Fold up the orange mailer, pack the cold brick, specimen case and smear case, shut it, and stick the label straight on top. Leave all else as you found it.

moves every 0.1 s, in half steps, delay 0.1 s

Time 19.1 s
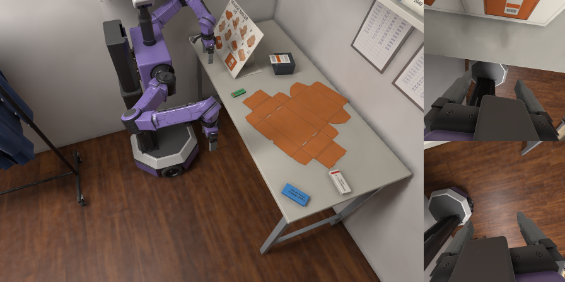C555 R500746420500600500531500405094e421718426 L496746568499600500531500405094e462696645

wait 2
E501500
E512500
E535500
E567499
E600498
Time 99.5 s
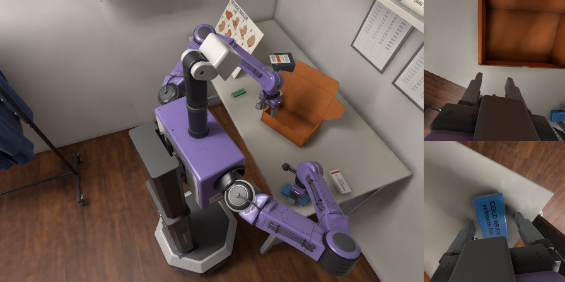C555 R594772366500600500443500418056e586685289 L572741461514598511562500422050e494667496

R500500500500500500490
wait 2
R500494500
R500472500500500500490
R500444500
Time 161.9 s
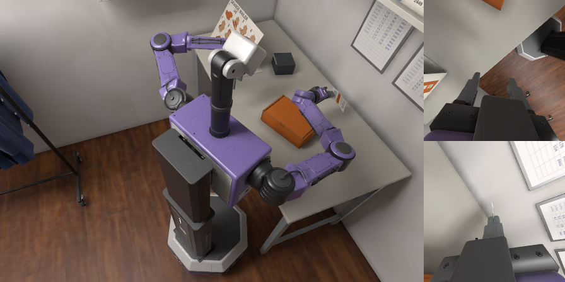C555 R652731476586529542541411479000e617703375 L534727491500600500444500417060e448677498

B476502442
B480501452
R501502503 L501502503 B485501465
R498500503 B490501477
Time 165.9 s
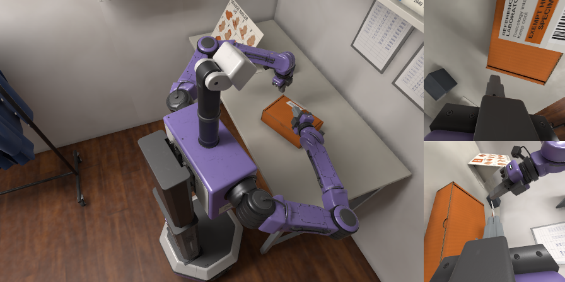C555 R599728455492520598522405521000e606712317 L591738493520596518430527434000e497679494

R500506500
R502518501
R504532502 L513500489
R504542502 L542500466
R504544500499500502500 L570502443
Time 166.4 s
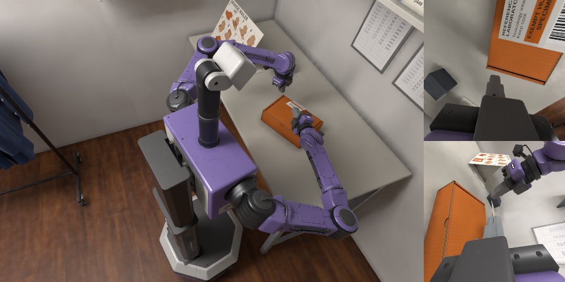C555 R599730455492520598523405521000e606713317 L591737493520596518430527434000e497679494

R502544496497500505500 L590502428e592500453
R502538496494500506500 L597504423e598502442
R497530496492500507500 L596508425e597510437
R496520498492500507500 L582528434501500498500e586518440
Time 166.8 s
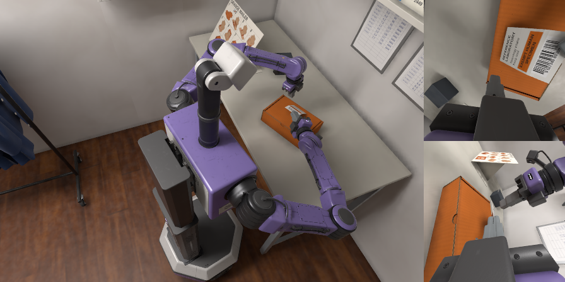C555 R600737455492521597524406522000e606714318 L604738483520596518430527434000e510678487

R498512499 L557560454e560530458
L532582472e538542477
R500502500 L512580491
L504558497
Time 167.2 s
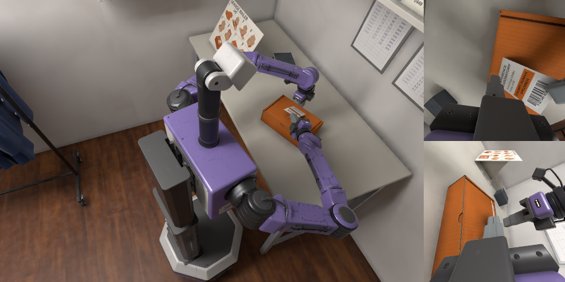C555 R600740454491524597527407525000e606713319 L615745474520596519430527434000e522682479

L500532500
R498498499500500500514
hold
R494492490
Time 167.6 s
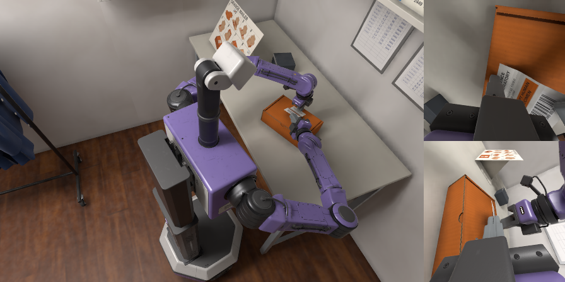C555 R600740455491524597527407526002e606713319 L615751474520596519430528434000e523685479

R485490469
R476484444
R470476413499500502500
R476462395495500504513 L500500500
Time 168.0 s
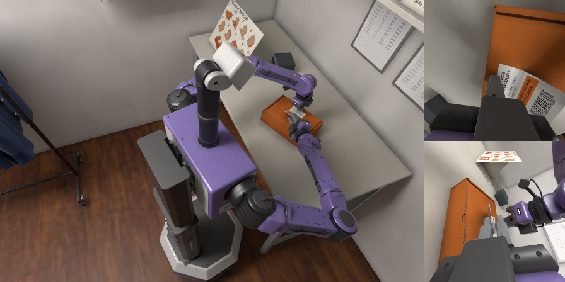C555 R598739451491524597527407526014e605715314 L615752474520596519430528434000e523685479

R489446387490498510500 L500490500
R506432389487500516516e490386398 L492484493
R518424398482500520500e481398403 L478486481
R524420403481500522511 L465494469
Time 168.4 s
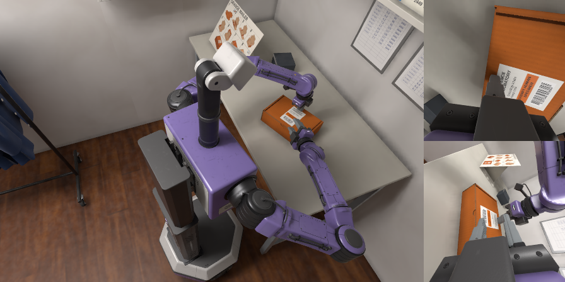C555 R596730431490529595532410530039e603702294 L615750473520596519430528434000e522684480

R524414406479498522500 L469508474
R525414413480496523500 L482518483
R519436437486498517500 L494520494
R509464466491498511500 L500512500
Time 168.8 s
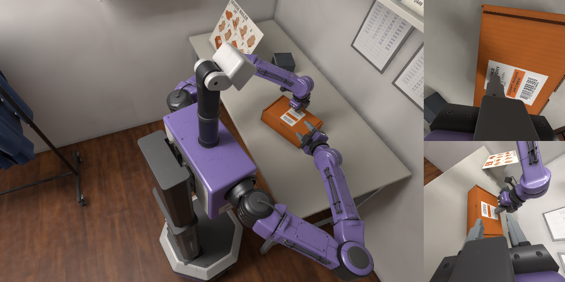C555 R600719418487537592541418539050e598696284 L611751470521596519430528434000e520683481

R503486490 L500494500
L496486498
L484486484e489492508
L472492473e484492512
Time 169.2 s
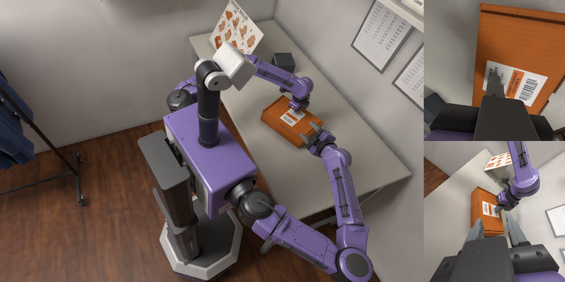C555 R601714414485540590545421542050e596695281 L611751469520596519430528434000e520682481

L472508473
L484518484
L493518496
L498510499
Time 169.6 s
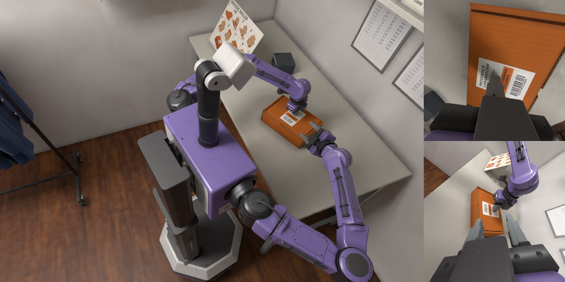C555 R601714414485540591545421542050e596695281 L607751466521596519430528434000e518682483

L500494500
L496484495
L484484484
L472492473
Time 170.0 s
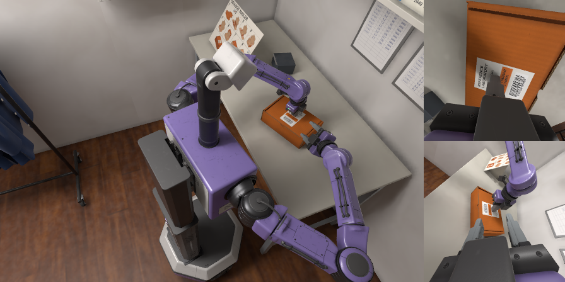C555 R601714414485540590545421542050e596695281 L606752466520596519430528434000e518681483

L472510476
L484518484e494508506
L494518494
L498510499
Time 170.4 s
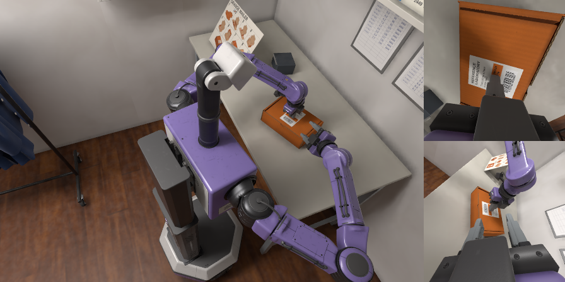C555 R601714414485540591545421542050e596695281 L603751462521596519430528434000e516680484

L499494502
L496486498
L484484487
L473490474
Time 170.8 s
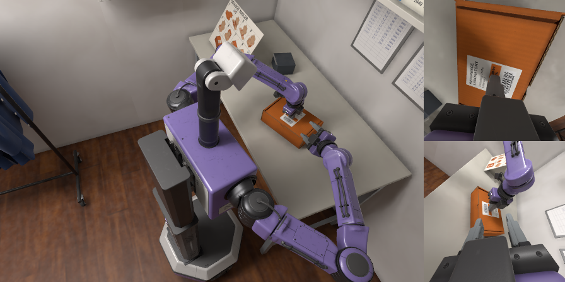C555 R601714414485540590545421542050e596695281 L602752462520596519430528434000e516680484

L474506477
L484518484
L494518494
L498508499
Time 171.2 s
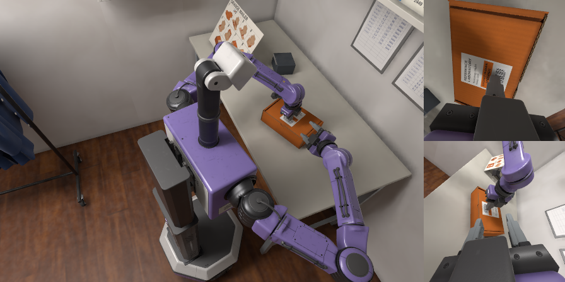C555 R601714414485540591545421542050e596695281 L599751459521596519430528434000e515679485

L500482500e497496501
L495456504500500500523e489484503
L480422516e467470514
L458404534500500500535e443460525
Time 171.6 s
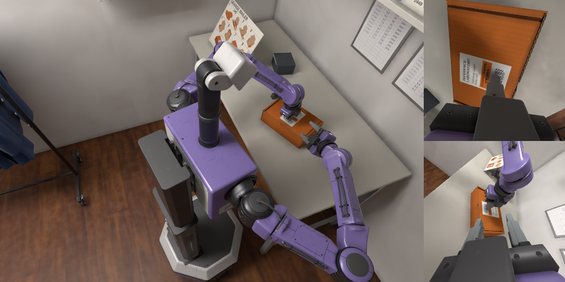C555 R601714414485540590545421542050e596695281 L599750459520596519430528434003e514678485

L439406557e421464536
L426420576499500502511e406474542
L419438593e399490542
L417452600499498502511e391498540
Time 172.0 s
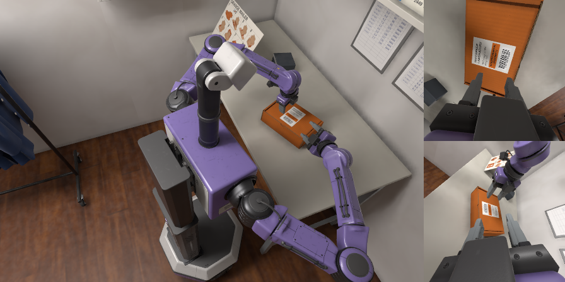C555 R601714414484540591545421542050e596695281 L591736466521596519430528434049e503673490

L415462604e391510536
L421468598e399516529
L443478571502500501500e429512518
L467488539
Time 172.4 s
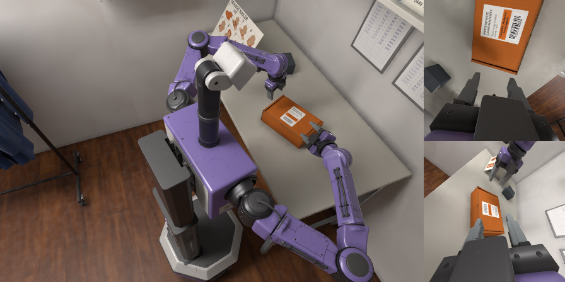C555 R601714414484540591545421542050e596695281 L578729482521596518430528434060e486673496

hold
hold
hold
hold
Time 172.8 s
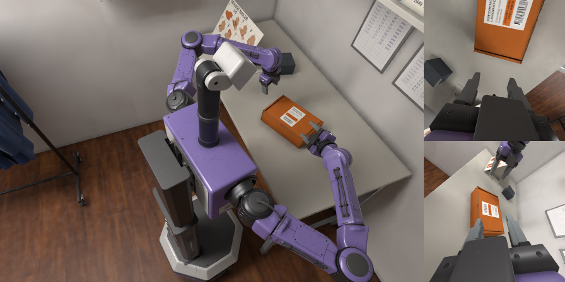C555 R601714414485540591545421542050e596695281 L574727486520596519430528434060e481674497

hold
hold
R500500500 L499500502
hold
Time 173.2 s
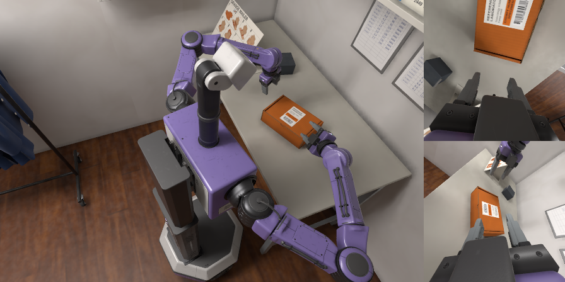C555 R601714414485540590545421542050e596695281 L574727486520596519430528434060e481674497

hold
hold
hold
hold
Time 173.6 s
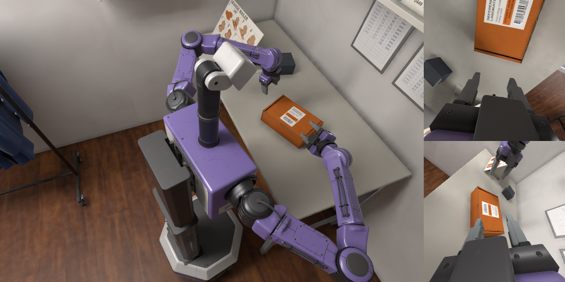C555 R601714414485540590545421542050e596695281 L574727487520596519430528434060e481674497

hold
hold
hold
hold
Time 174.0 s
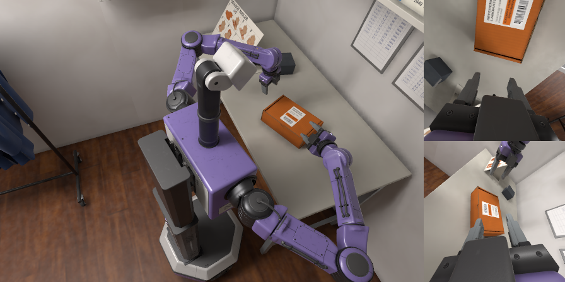C555 R601714414485540590545421542050e596695281 L574727487520596519430528434060e481674497

hold
hold
hold
hold
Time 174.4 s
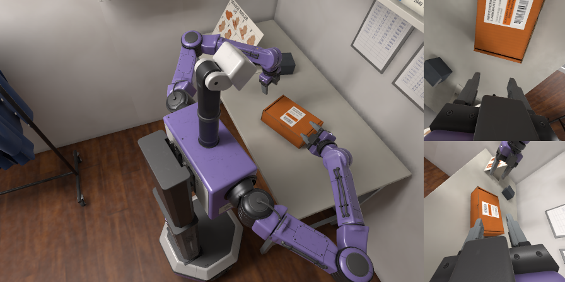C555 R601714414485540590545421542050e596695281 L574727487520596519430528434060e481674497

done
